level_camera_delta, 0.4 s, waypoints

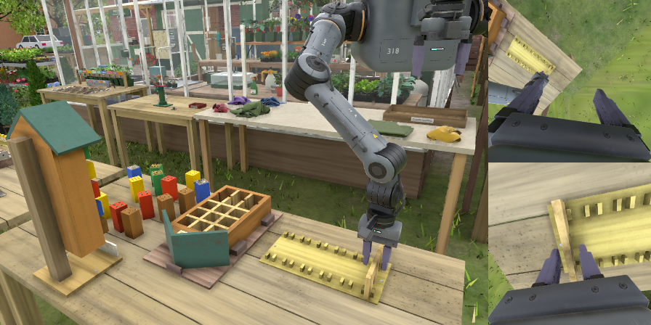R 320 595 727, 0 100 0, -84 1 54, 36. L 485 131 883, 0 100 0, 100 0 -4, 94. Base. Camera 657, -2 38 93, 100 5 0

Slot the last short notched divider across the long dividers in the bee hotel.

R501500499500500500464
